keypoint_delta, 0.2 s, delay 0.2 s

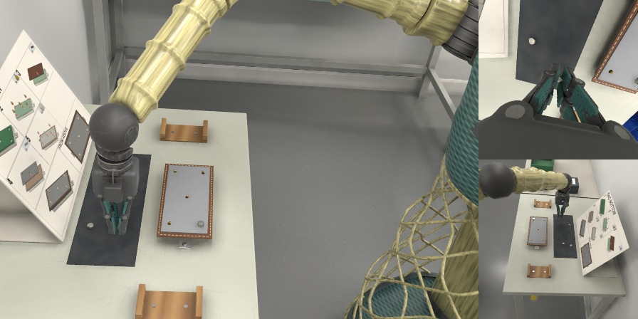R -173 846 819, -1 100 -1, 100 1 2, 8. Base. Camera 918, 5 63 77, 100 -9 0

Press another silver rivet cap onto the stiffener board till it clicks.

R580498529510501500496501500
